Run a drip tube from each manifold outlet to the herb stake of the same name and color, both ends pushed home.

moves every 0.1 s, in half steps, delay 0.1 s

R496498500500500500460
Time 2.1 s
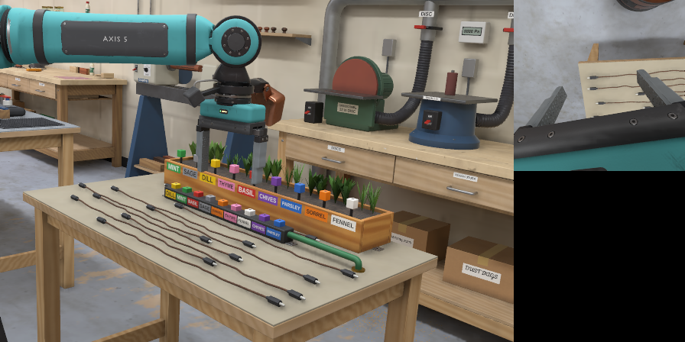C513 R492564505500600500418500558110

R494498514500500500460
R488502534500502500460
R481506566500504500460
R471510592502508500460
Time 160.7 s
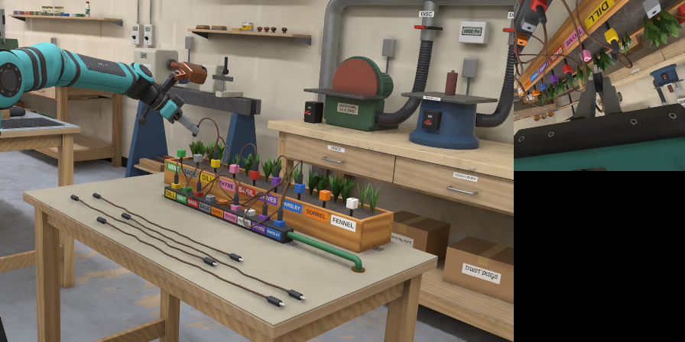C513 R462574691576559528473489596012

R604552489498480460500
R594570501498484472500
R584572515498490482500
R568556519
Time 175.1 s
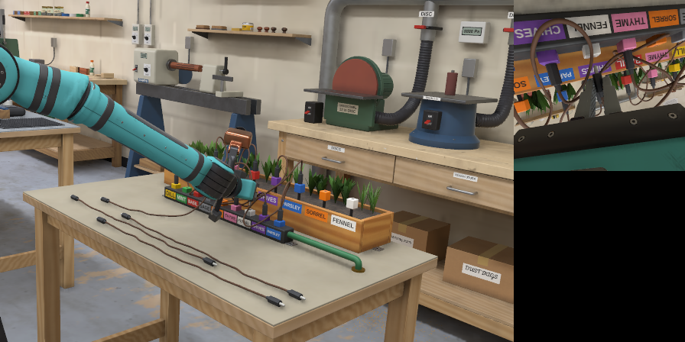C513 R503607637540537583410500543013

hold
hold
hold
hold
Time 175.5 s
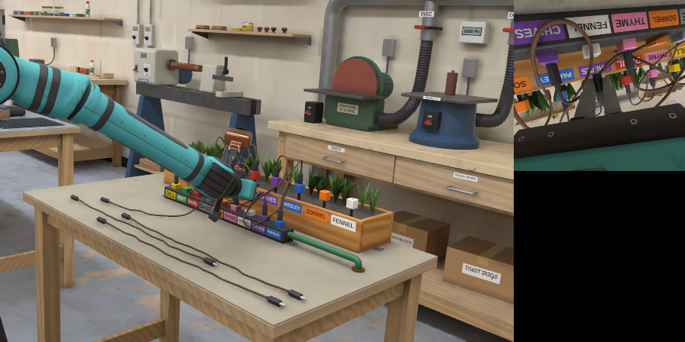C513 R503607637540538583410500543013

hold
hold
hold
hold
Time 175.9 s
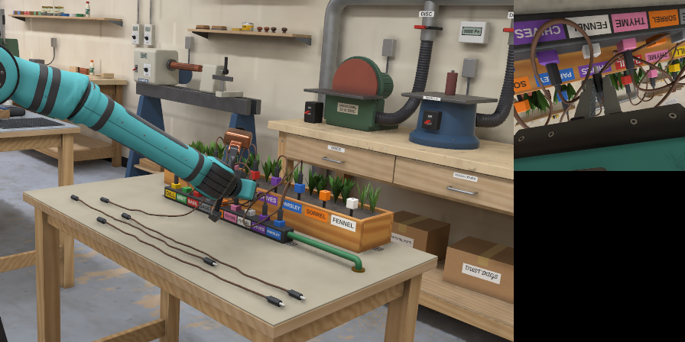C513 R503607637540538583410500543013

hold
hold
hold
hold
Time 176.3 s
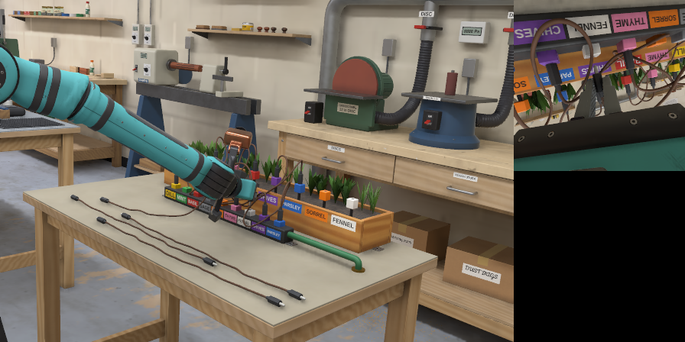C513 R503607637540538583410500543013

hold
hold
hold
hold
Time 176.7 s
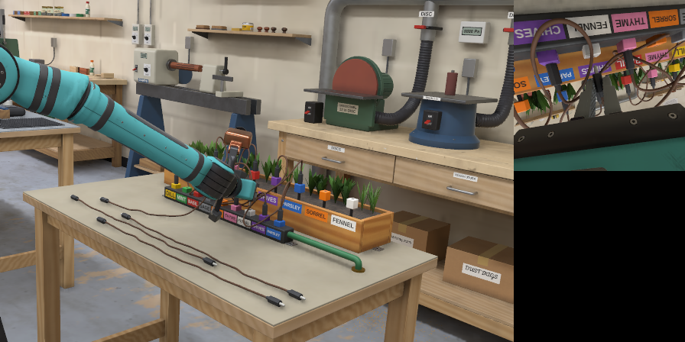C513 R503607637540538583410500543013

R494498504
R492500508
R490506508
R492510506
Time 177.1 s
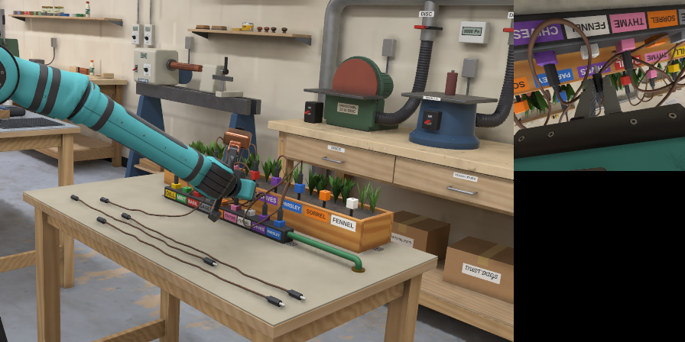C513 R502607638540538583410500543013

R494512504
R496510502
R500506498
R502502494
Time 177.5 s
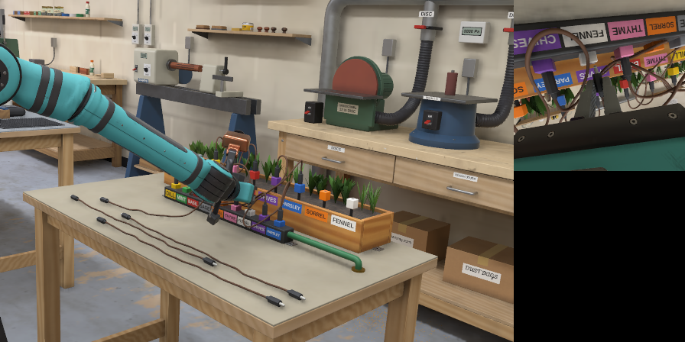C513 R502610639540538583410500543013

R506498490
R506496490
R504496492
hold
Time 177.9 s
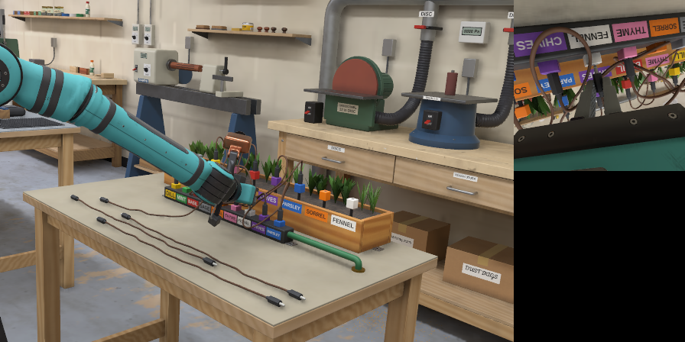C513 R503610637540538584410500543013

hold
hold
R498498498498500500500
hold
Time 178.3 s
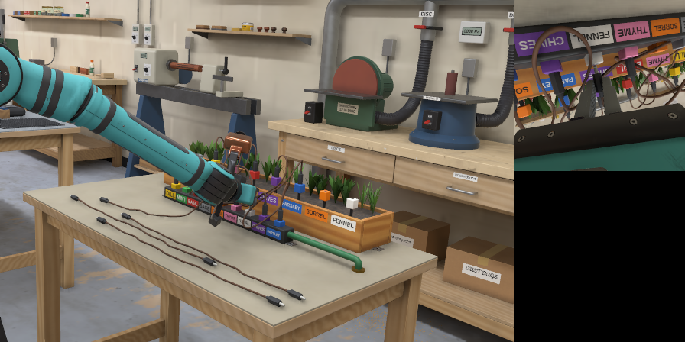C513 R503610637540538584410500543013

hold
R498498500
R498506500
R498514500
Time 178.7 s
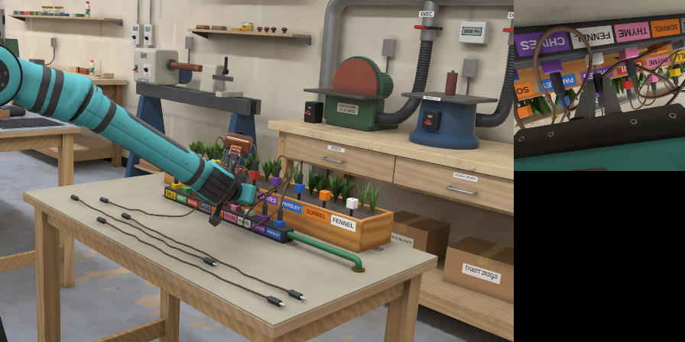C513 R503610637540538583410500543013

R498520500
R498522498
R498524498
R498526498
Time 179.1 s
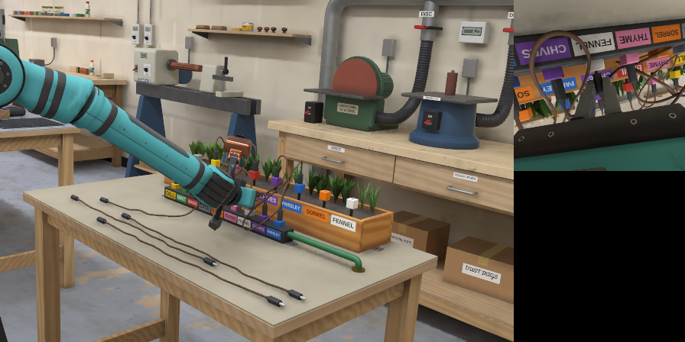C513 R503613637540537584410500543013

R498520500
hold
R500510500
R500502500
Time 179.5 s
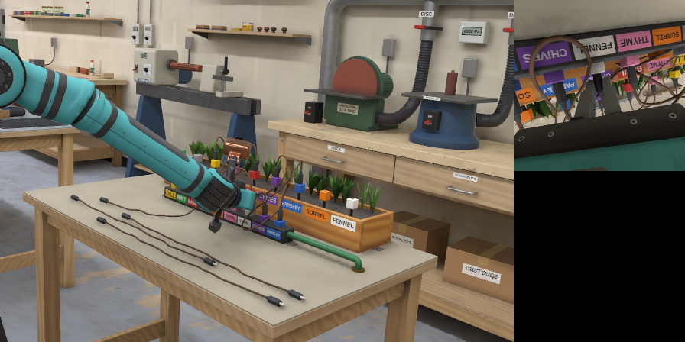C513 R503613637541536584410500543013

R500498500
R498494500
hold
hold
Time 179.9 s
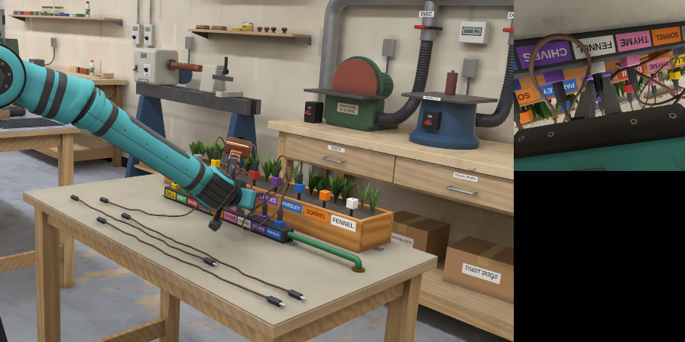C513 R503613637540538583410500543013

hold
R498492498500500500511
hold
hold
R498498500
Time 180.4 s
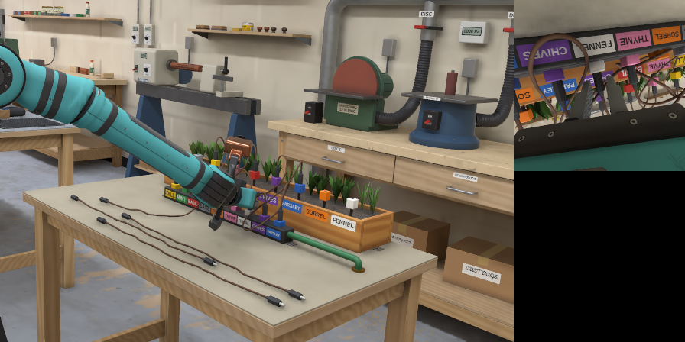C513 R503613637540539583410500543024

R496498498
R488488482
R478474462
R463450446498504506500
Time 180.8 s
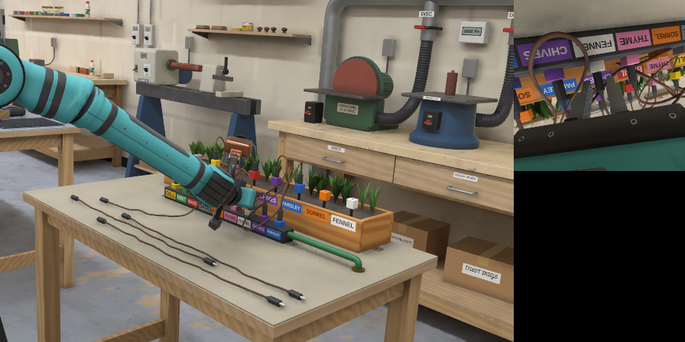C513 R503613636540539583410500543024

R453430443492508512500
R456424461486512520500
R464426478482516524500
R472436494482518526505
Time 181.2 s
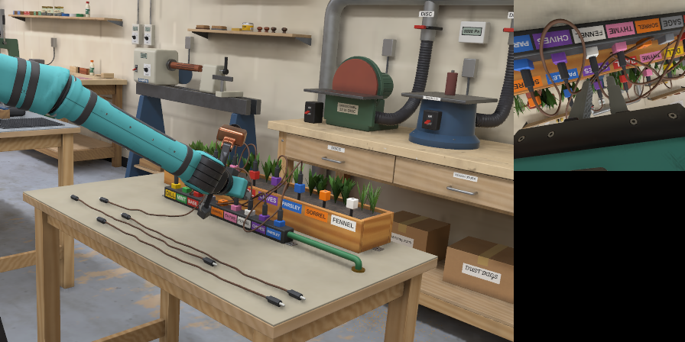C513 R496603628540543581411496546024

R474442504482520526500
R472448508482520526500
R464452514480522528500
R454456519478524530500
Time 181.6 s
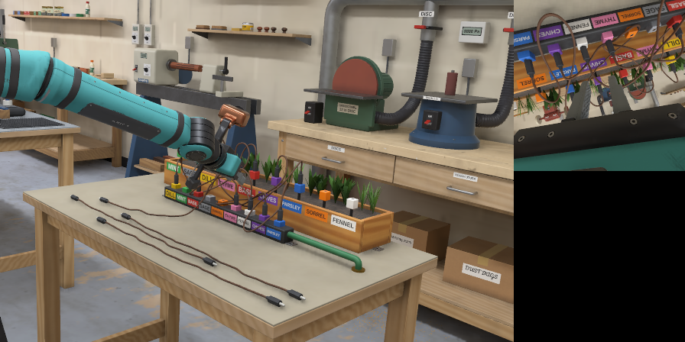C513 R492594628540557571418488556029

R444462525478526534500
R438468527478528534500
R432474529478530534500
R428480531478532534500
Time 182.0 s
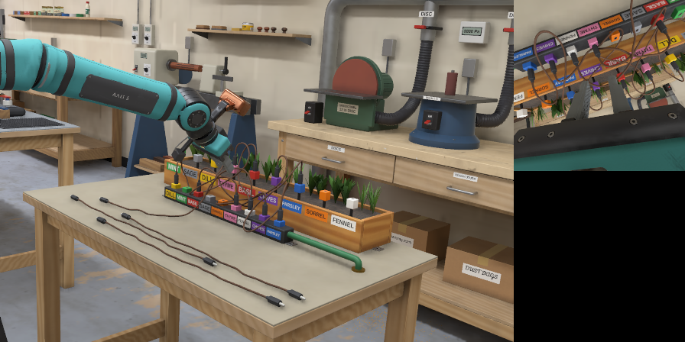C513 R484587632537572558429482568029

R424482533480534534500
R420486535482534532500
R416490537484536532500
R412492539484536532500
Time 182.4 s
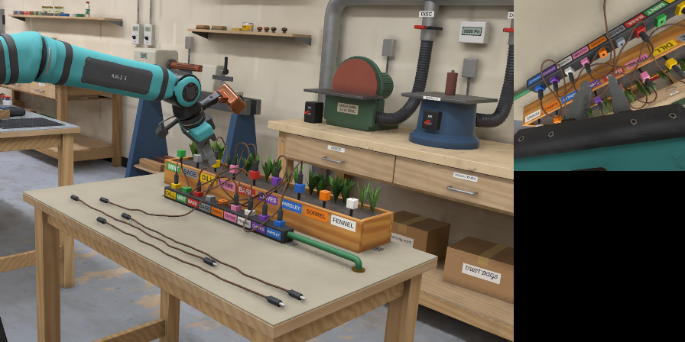C513 R472585638531585543447478582029

R409496543486538530500
R405498545488538530500
R399496545490540528500
R397496547492542528500
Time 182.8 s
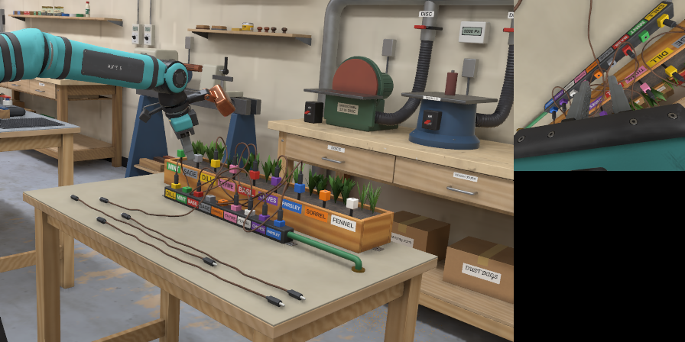C513 R457584645523593530470478593029

R393496549494542526500
R391500551496544524500
R389500551498544524500
R387500551498544524500
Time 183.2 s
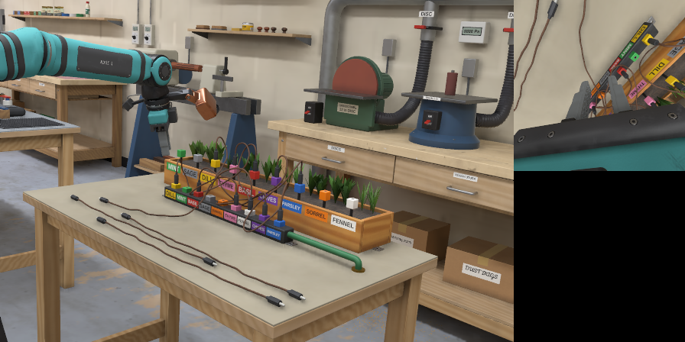C513 R440584653515597521497479598029

R389502551500542526500
R389506551500542528500
R393514549502540530500
R397522547502540532500
